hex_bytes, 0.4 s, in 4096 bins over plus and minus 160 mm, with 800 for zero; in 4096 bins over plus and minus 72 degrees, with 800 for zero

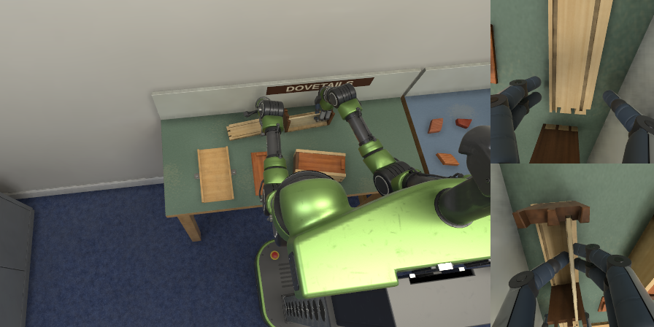R 349 1338 740, -7 99 -11, 23 -9 -97, 1, tips 0 -11 145, 12 7 146, -12 7 147. L 117 1378 724, 0 100 0, -23 0 97, 83, tips 0 51 146, 12 -49 147, -12 -50 147. Base. Camera 2256, 3 93 36, 100 -3 0

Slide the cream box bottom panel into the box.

80380A7FC800800800D6880075B8048008A18068008BA8068008068B680080080086580076380080089180080089A801800800800
